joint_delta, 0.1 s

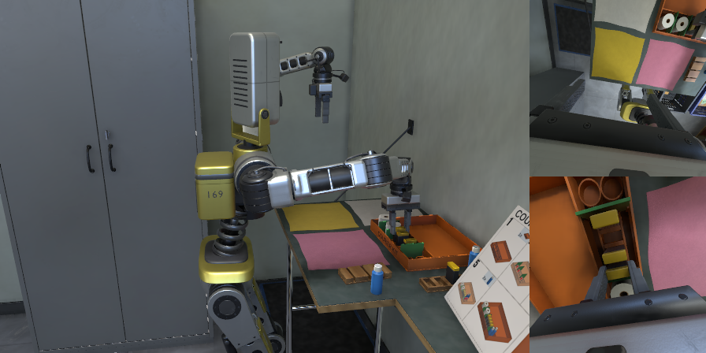R joints 99 3 -111 64 -76 81 -35, 517 -16 61, 1 -11 -99, -100 -5 -1, 36. L joints -6 136 43 101 -37 104 -141, 310 258 388, 0 0 -100, 0 -100 0, 110. Torso joints 437. Base. Camera -30 -1273 674, 8 95 -31, 100 -9 -1

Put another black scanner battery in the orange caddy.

R496499498499498497501494 B500500500
